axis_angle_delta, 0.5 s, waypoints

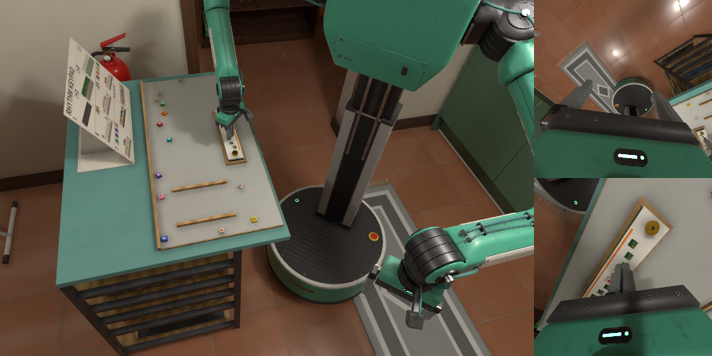R 191 -436 62, 0 0 -100, 100 -1 0, 2. L 630 245 303, 0 1 -100, 0 -100 -1, 110. Base. Camera 1039 115 1063, -57 -26 -78, -48 87 6

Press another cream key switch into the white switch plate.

right position: 0.1 0.1 -0.7; rotation: -0.91 -0.39 -0.13 0.4; gripper: 0.0
base: 0.0 0.0 0.0
